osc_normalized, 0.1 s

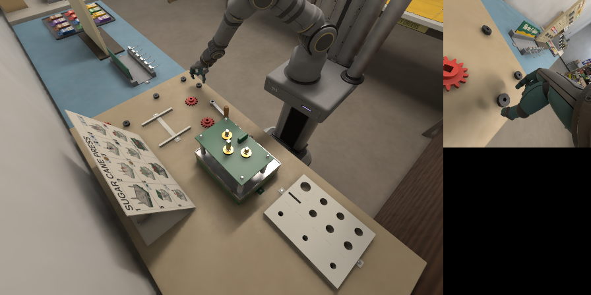R 292 -412 48, -1 0 -100, 26 -97 0, 33, tips 13 8 105, 13 70 105, 5 37 63. Base. Camera 804 285 718, -38 -40 -83, -71 70 -1

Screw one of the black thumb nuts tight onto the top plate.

[0.004, 0.002, -0.043, 0.000, 0.000, 0.000, 0.34, 0.000, 0.009, 0.000, 0.000, -0.014, 0.000, 0.000, 0.000, 0.000, 0.000, 0.000, 0.000]
